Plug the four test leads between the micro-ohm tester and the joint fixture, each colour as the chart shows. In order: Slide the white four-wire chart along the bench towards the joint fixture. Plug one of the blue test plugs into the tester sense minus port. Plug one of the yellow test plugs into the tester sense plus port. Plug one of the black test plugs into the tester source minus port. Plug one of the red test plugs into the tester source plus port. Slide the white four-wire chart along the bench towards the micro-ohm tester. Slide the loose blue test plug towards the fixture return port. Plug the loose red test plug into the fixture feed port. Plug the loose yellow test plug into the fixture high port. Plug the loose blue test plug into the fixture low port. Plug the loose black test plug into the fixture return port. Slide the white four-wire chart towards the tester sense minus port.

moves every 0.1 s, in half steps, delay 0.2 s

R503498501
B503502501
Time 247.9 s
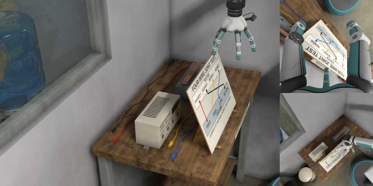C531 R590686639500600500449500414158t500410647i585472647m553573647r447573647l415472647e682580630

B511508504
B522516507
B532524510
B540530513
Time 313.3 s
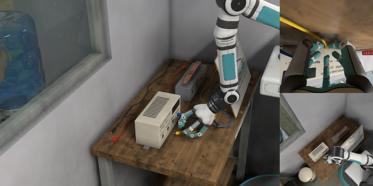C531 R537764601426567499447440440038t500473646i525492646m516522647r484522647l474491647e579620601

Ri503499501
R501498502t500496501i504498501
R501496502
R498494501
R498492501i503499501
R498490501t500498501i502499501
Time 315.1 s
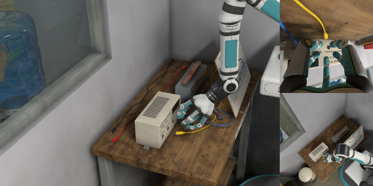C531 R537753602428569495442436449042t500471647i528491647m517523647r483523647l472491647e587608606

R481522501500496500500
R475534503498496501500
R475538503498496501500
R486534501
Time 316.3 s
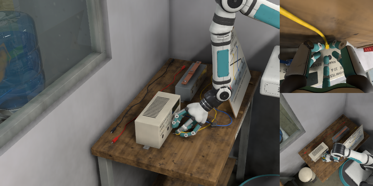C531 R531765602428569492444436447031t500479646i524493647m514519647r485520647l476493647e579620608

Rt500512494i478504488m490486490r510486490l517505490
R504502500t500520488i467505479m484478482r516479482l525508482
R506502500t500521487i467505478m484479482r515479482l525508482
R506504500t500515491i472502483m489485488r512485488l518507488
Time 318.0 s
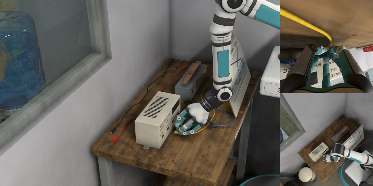C531 R531764602428569492444436448003t500489645i515503646m504506642r494507643l493497642e579620607

R503460501
R503462501m492489491r510488490
R501470502l513506491
R503482501
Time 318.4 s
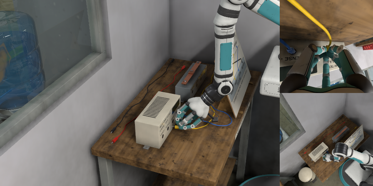C531 R532756602428569492444436448003t500488645i515502646m504506643r493507644l493496643e584612608

R503490501
hold
hold
hold
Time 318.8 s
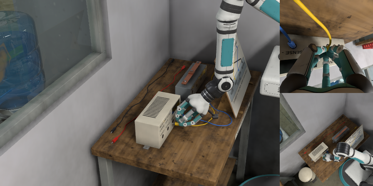C531 R532753602428569492444436448003t500488645i515502646m504506643r493507644l493496643e587608609

R506494500504502500500
R515490500510504498500
R522488500514506497500
R524486501516506496500
R525484503519510495500
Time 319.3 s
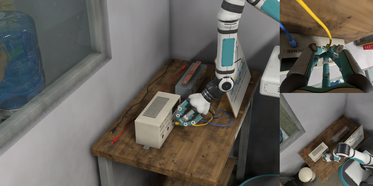C531 R533752602429570496443438446003t500488645i515502646m504506643r493507644l493496643e588607607

R524482506520514492500
R519486510520516490500t500513492i476501485m492488490r511487489l514506490
R507488512516518492500t500515490i474502482m490486487r512485486l517507487
R499492513510516494500t500517489i471502480m489484485r514483484l519508485
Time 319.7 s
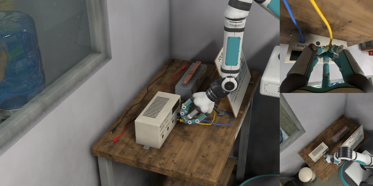C531 R538749603432573510436448443003t500488645i515502646m504506643r493507644l493496643e594603601

R492496514507514495500t500516490i473502482m490485487r513484486l517507487
R492500512503512497500t500512492i478500486m493489491r510488490l512506491
R495500509501510497500
hold
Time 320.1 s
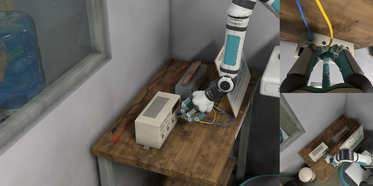C531 R538748606438575524427457447003t500488645i515502646m504506642r494507643l493496643e596601598

hold
hold
hold
hold
hold
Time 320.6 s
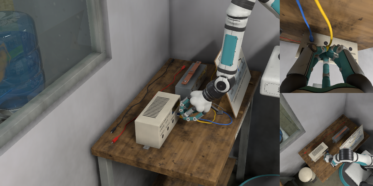C531 R537748607440575527424458450003t500488645i515502646m504506642r493507643l493496643e596601598

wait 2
R497510503502500499500
R493522505501498497500
R490532506
R488534507501498497500
R490528506
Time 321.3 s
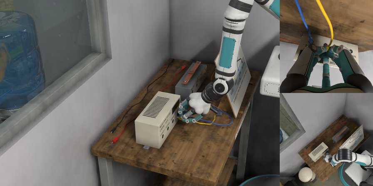C531 R535753608441576527424459449003t500488645i515502646m504506642r493507643l493496643e592605598

R491516506499500498500
R497506503
hold
hold
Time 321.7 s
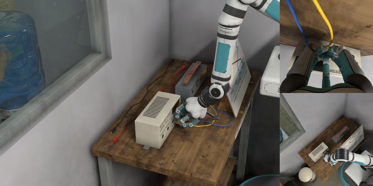C531 R533757609442577527424461448003t500488645i515502646m504506642r493507643l493496643e588609598

R503498501
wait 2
R501498502
R499498503
R497498503
hold
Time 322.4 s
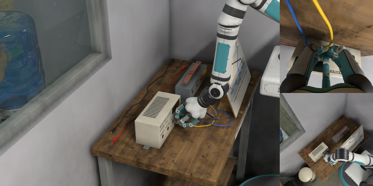C531 R533757609442577527424461448003t500488645i515502646m504506642r493507643l493496643e588609598

R499498503
R499496503
R499496503
R499498503
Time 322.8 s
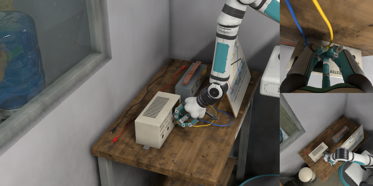C531 R532757609442577527424461448003t500488645i515502646m504506642r493507643l493496643e588609598

R497498503
hold
R499498503t500515491i475502484m491487489r512486488l515507489
Rt500517490i472502482m489485487r513484486l517508487
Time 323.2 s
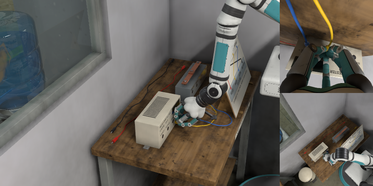C531 R532757609442577527424461448003t500488645i515502646m504506642r493507643l493496643e588609599

Rt500518488i470503479m488483484r514482483l520508484
hold
hold
hold
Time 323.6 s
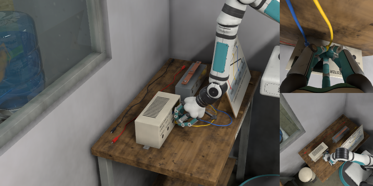C531 R532757609442577527424461448003t500488645i515502646m504505642r494507643l494496643e588609599

R501496502497500499500
hold
R501498504499500498500
Rt500518488
R499498503
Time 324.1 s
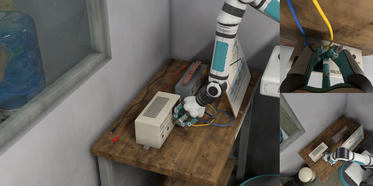C531 R532757609443578526424461449003t500488645i515502646m504506642r494507643l494496643e588609600

R497498503
R495498504
R493498505
R493498505
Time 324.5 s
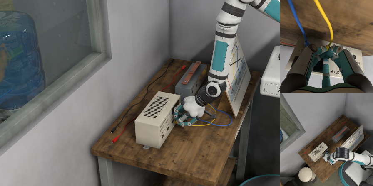C531 R531757610444578526423462448003t500488645i515502646m504505642r494507643l494496642e588609600

R495500504m488483485
R497498503
hold
hold
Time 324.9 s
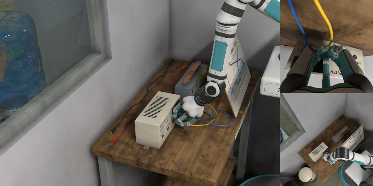C531 R531757610444578526423462449003t500488645i515502646m504505642r494507643l494496642e588609600

hold
R501498502t500516489i474504481m490486487r513485486l516507487
R503496501500500500500t500506495i487501490m497496495r505495494l504503495
R501496502t500493500i502496498m506508502r496507501l490498502
R501496502t500489501i508494500m510513504r493512503l485497504
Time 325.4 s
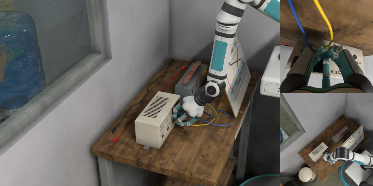C531 R531757610443578526423462449003t500488645i515502646m504505642r493507643l494496643e588608600

R500494500t500490502i507494501
R498492501499502503500i505495502r493511505
R499490498495508509500t500498501i502494502r492511505
R505488496491514516500i500496501m501501501r491512505
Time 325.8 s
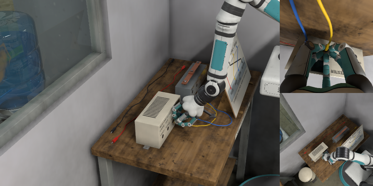C531 R531756610444578526423462449021t500478646i520498645m511515645r492511643l482494645e588608600

R513496495491518521500i500498500r490511505
R520506496488520520500r491510504
R517518500490518519500
R510522503491516516500t500502500i498501500m499499500r502497499l501500500
